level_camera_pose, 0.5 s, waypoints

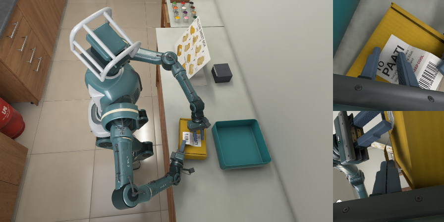R 158 1046 392, 32 9 94, -1 100 -9, 0. L 246 1053 421, 16 82 -54, -96 0 -28, 30. Base. Camera 1142, 5 87 49, 100 -6 0
R539761348532509594499600491000 L561763355516582446404500472030 B500500500

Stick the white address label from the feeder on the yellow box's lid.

R538761348532509594499600491000 L562764355517582446404501471030
